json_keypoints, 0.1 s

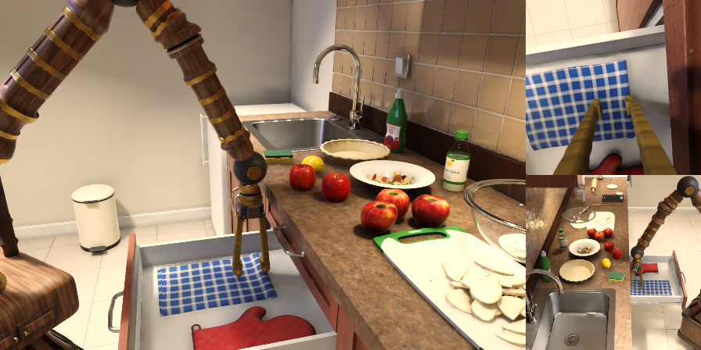R 542 552 39, 0 0 -100, 72 70 0, 60. Camera 1121 -353 732, -48 81 -35, 86 51 0
{"arm": {"points": [542.2, 552.5, 159.0, 513.2, 524.2, 39.0, 571.0, 580.2, 38.9]}}

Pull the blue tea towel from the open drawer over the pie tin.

{"arm": {"points": [541.3, 552.0, 154.6, 512.4, 523.8, 34.6, 570.2, 579.8, 34.5]}}
